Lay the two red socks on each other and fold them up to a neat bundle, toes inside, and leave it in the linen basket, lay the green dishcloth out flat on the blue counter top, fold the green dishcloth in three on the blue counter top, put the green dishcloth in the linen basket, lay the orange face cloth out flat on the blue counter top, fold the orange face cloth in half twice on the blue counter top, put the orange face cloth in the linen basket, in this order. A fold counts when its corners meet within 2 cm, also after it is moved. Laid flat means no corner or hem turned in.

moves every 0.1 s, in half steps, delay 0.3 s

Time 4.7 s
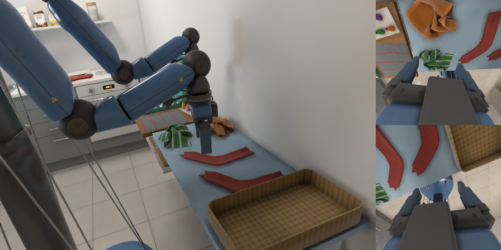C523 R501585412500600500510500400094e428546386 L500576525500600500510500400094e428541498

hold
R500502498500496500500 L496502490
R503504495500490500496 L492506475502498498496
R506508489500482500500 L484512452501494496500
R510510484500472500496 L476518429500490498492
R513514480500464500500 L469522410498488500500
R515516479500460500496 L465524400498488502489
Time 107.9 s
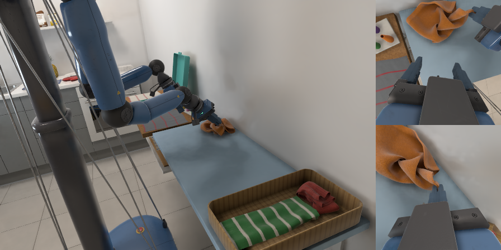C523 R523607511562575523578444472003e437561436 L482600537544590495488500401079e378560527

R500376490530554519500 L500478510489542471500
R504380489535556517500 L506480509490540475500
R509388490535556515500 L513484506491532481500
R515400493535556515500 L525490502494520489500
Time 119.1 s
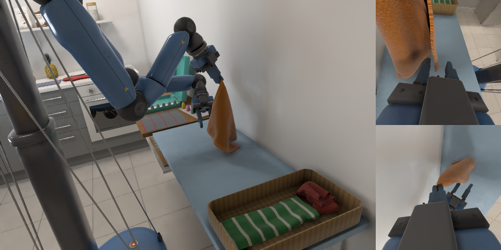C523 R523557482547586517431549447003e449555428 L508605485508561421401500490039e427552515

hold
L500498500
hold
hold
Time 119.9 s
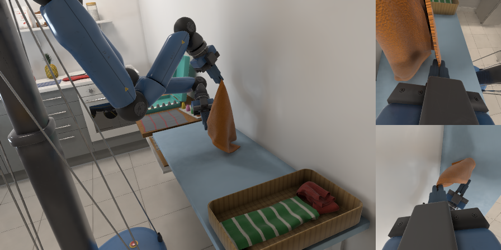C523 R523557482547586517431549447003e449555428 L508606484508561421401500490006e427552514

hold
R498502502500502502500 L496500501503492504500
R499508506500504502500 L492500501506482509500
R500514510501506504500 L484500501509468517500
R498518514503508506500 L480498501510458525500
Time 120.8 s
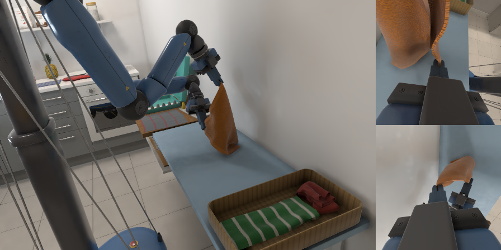C523 R523562486544588516426546452003e450554430 L504606484520569431410484458003e414557511

R499526520503510508500 L476500504485440535500
R498528523503510508500 L476502504481440534500
R494536527504512510500 L474504504479436532500
R493548534504514512500 L474508504479434532500
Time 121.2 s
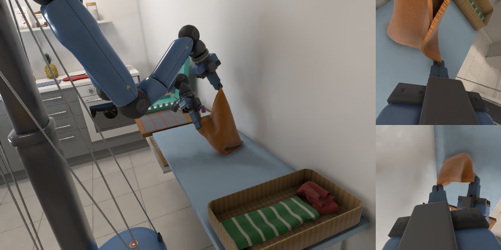C523 R523567490541590515420543458003e450554431 L499606485530573438444461427003e402560509

R493556542505516515500 L476512504479432532500
R493560544507516517500 L476514504475430533500
R493562546507516515500 L476514504470430529500
R493564546507516515500 L476516504468430526500
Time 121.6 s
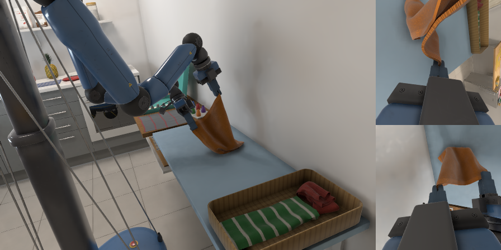C523 R521578498534593513412536468003e452552435 L493607486542572445496441420003e390561507

R491564546507516515500 L478514504468436517500
R491562544505514515500 L482510503473446510500
R491564542502512514500 L486506502481464507500
R490566540498510512510 L494502501490482504500
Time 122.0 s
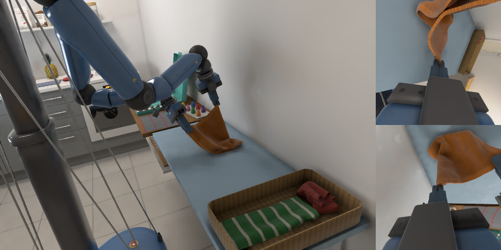C523 R520592508524596513406526481003e455549440 L488611487555569453544428446003e377561505

R490564540496508513504 L498500500496492501500
R492558538498508511524 L500502500498498500500
R494546527497506509500
R495530517499504506533
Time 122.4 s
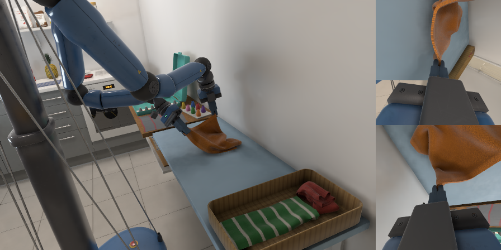C523 R518607517515598511402516488003e459543448 L486612488561567458555426462003e372560505

R495514509
R498500502500498500535
R500482498500488498500
R500466498497474496507 L500498500
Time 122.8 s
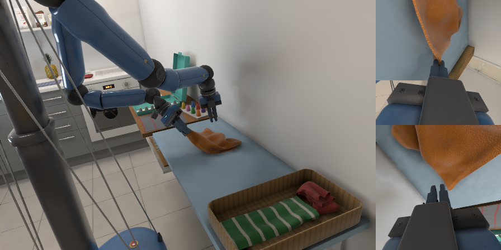C523 R517614522511599509401511492024e463536455 L487612488561567457555426462003e372560505

R501452494497458494500
R502442489495444493504
R506456477491432495500
R510474464489426498506
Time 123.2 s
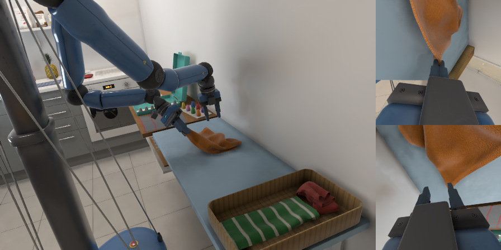C523 R517607521512599510405514472046e462539452 L487612488561567457555426462003e372560505

R513488453488422498500
R514496449486420498505
R514500447485422496500
R514500449487422492505
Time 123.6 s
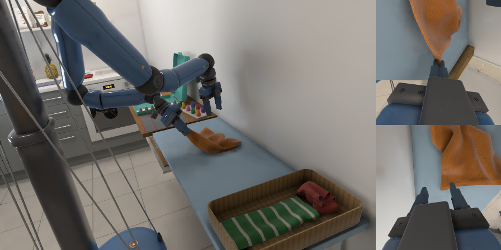C523 R519600514510599509435513426056e461542448 L487612488561567457555425462003e372560505

R514500447488420490500
R514500447490420489504
R514504447490420489500
R514510449493422493500
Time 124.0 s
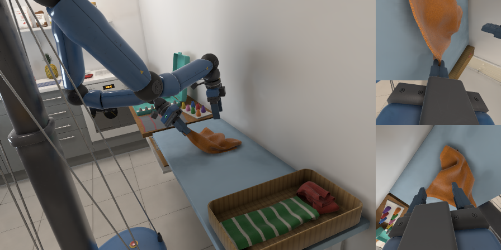C523 R522600502511599505489506401066e460546442 L487612488561567457555426462003e372560505

R514516449495422497500
R514522449496420501500
R514528449496418503500
R514528451495420505500
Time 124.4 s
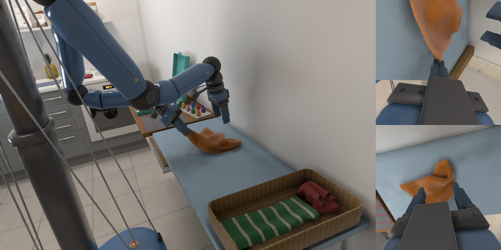C523 R525602491513599508548500412070e458550434 L487612488561567457555426462003e372560505

R514528451495424505500
R513524457494430503500
R509518466496448501500
R505512479498466500500
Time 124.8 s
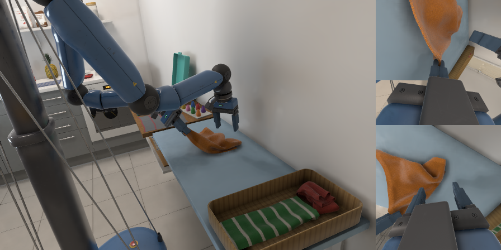C523 R529609480504599510589500455070e460551429 L487612488561567457555426462003e372560505

R502506489498482500500
hold
hold
hold
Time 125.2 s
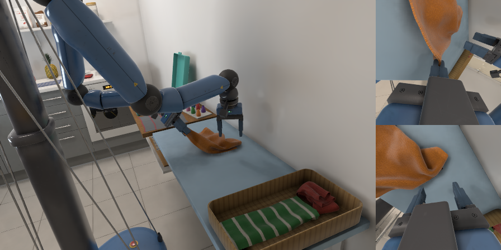C523 R530612474501600509599500483070e461551427 L487612488561567457555426462003e372560505

R492496489498516500500 L503508495500498502500
R482494475496532501500 L507518491500494502500
R473494460494548501500 L510526486500492502500
R468492451492560503500 L511534482502492502500
R466490451493560505500 L511538482503492504500
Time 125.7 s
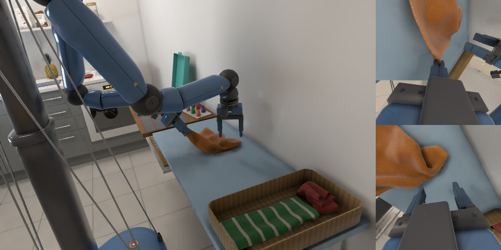C523 R529611473502600507597500475070e459552426 L487613487561567458556426462003e373560505

R471492458493552505500 L510540486503492504500
R484496474494532503500 L505540493503494504500
R494500491498512502500 L500538500501498504511
R498500498500506500500 L498528502
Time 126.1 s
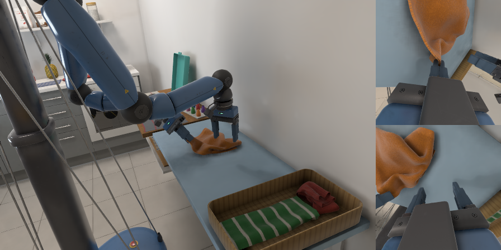C523 R522609462501600502578500437070e452556421 L490621483562569463559428464003e376561507

R494500499500508500500 L498514502500500500515
R479498493500526500500 L498504500
R464498488500546500500 L496502501
R459500484500552500500 L488500504500500502500
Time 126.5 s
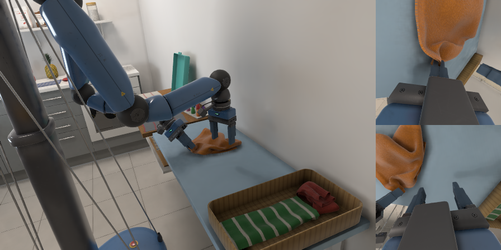C523 R520609460500600500569500428070e451556420 L490628483561570464561429465012e378561507

R464500488500546500500 L481500509503500504500
R477500494500530500500 L470500517503500506500
R488500500500516500500 L463498522506500509500
R480502513500522502500 L466482518512500522500
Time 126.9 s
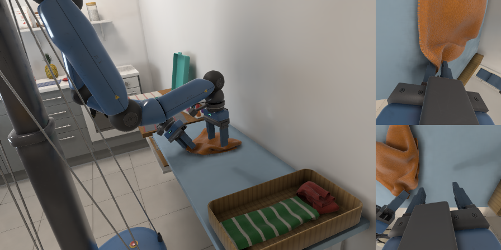C523 R513609457500600500543500410070e444559416 L488628484561571464561430464018e377561507

R462504527500536502500 L480462515520502535503
R451508534500546500500 L498452523527512540500
R450508539500548500496 L513452532529528540511
R458508539500540500500 L533466553525550530500
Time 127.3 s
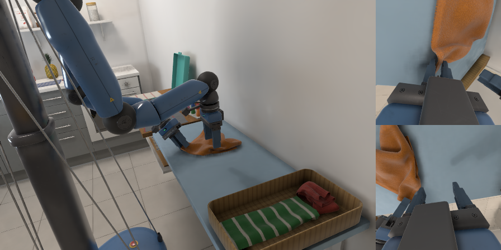C523 R508609459500600500524500403070e441559416 L481626488551580470570441460018e374560507

R470510537500530500493 L546484571520570521519
R476510536500524500500 L552492581519578515500
R478508536500524500500 L552494583520580511508
R477508534500524500500 L550494581519580507500
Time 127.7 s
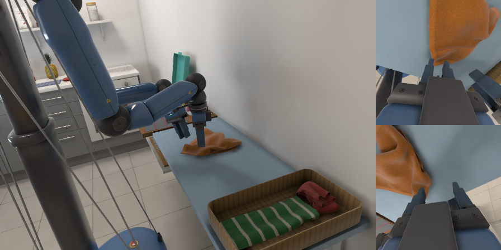C523 R498611467500600500492500400065e437560416 L485618497522595478565469431035e396561507

R475508533502522500495 L548494581521578505507
R475508533502522500500 L548494579522578500500
R475510533500522502500 L547494575522576496504
R480508528500518502500 L541494562517564495500
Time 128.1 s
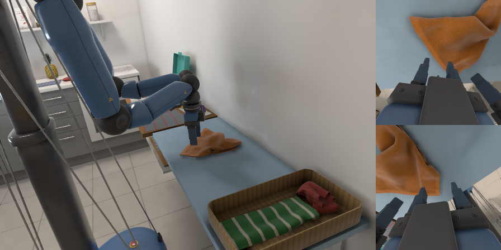C523 R493613475501600499474500404058e437560418 L497617515502599484514484402051e418556512

R487504518500512500500 L528496544512546496500
R493500509 L514498524506524499500
R496498503502502500500
hold
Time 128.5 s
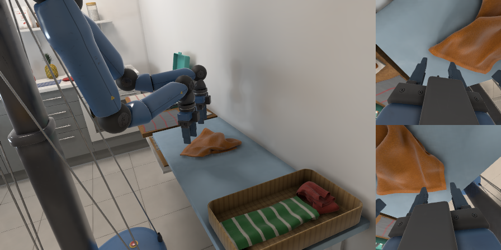C523 R488615481500600500460499409058e437559420 L506616530499600498464498407056e428551515

R500500498500500500500
hold
hold
R484516501500504500481 L509518490500498498483
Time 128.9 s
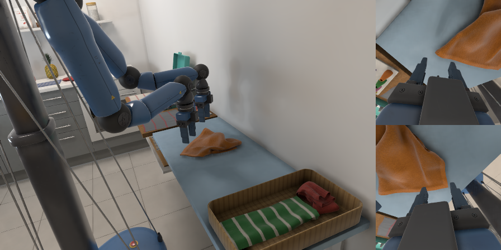C523 R487615482500600500458500409058e437559420 L507616532499600500458499409056e429551516

R469536499500510500473 L515536483500494498475
R471554497500510500500 L514552484
R479562497500506500500 L510558488500498500500
R490552500500504500500 L505552493500498500500
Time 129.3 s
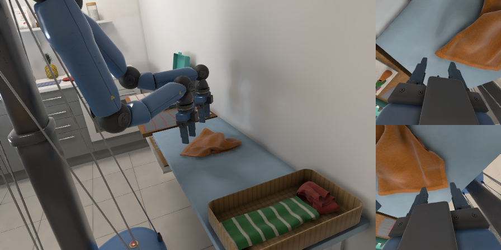C523 R485618482500600500456500410058e435560419 L508619531500600499459499409056e431550515

R498538500 L504538497
R500526502 L500528500
R500518500502500500489 L500518500500500500490
R500510500 L498514500
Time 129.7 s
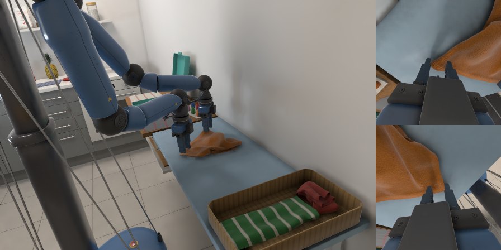C523 R481630482500600499452499412031e435560418 L510630529500600499461499408031e435548515

R500510502498500502490 L498514502502500500490
R503510506498500502500 L496514499502500502490
R505510507498500502490 L495514497502500502494
R506510509498500502490 L493514493
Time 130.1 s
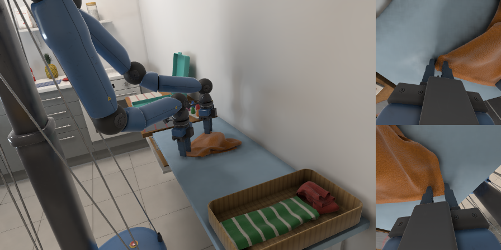C523 R482632482501600501451501413031e435560419 L510632528500600499461499408015e436547515

R508510511498500500490 L492514491
R503508506498498500494 L492512491
R503506504 L493510495500500502497
R502506502
